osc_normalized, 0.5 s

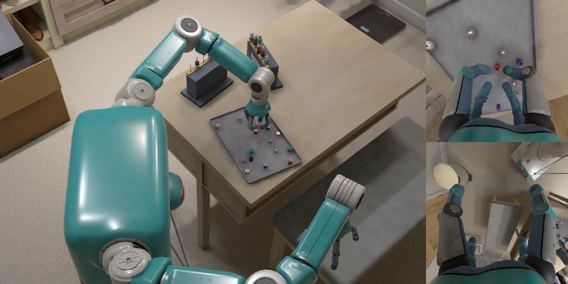R 528 -178 301, 0 0 -100, 0 100 0, 126, tips 0 -73 123, 72 0 123, 0 72 123, -72 0 123. L 442 417 62, 0 -1 -100, 66 75 0, 32, tips 0 23 124, 23 0 123, 0 -23 123, -23 0 123. Base. Camera 173 -791 1514, 6 61 -79, 100 -8 1

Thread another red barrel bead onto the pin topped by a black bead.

[0.000, 0.000, 0.000, 0.000, 0.000, 0.000, -1.00, 0.000, 0.000, 0.000, 0.000, 0.000, 0.000, 0.000, 0.000, 0.000, 0.000, 0.000, 0.000, 0.005, -0.005, -0.258, 0.000, 0.000, 0.000, 0.84, 0.000, -0.074, 0.000, -0.066, 0.000, 0.001, 0.000, 0.070, 0.001, 0.057, 0.000, 0.001, 0.000, 0.000, 0.000]
